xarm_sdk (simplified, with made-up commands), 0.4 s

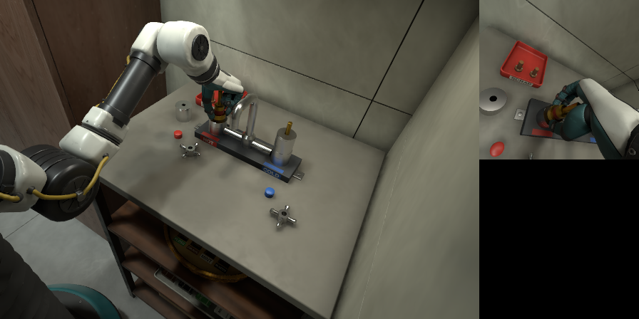R 602 -283 79, 0 0 -100, 93 -37 0, 25, tips 15 27 124, 24 67 125, 6 68 125, -10 43 56, -22 41 51. Base. Camera 73 -540 500, 68 23 -70, 43 -90 11
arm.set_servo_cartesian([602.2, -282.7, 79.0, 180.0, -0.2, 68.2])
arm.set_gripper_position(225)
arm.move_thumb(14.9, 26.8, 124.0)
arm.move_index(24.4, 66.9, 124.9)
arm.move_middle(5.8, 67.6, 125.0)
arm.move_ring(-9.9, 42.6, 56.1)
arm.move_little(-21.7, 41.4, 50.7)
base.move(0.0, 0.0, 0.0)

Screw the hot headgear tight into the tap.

arm.set_servo_cartesian([602.9, -283.3, 80.4, 180.0, 0.3, 19.7])
arm.set_gripper_position(93)
arm.move_thumb(16.5, 42.8, 119.1)
arm.move_index(22.9, 59.1, 122.9)
arm.move_middle(5.7, 59.7, 121.9)
arm.move_ring(-10.1, 42.8, 55.9)
arm.move_little(-21.0, 40.6, 51.3)
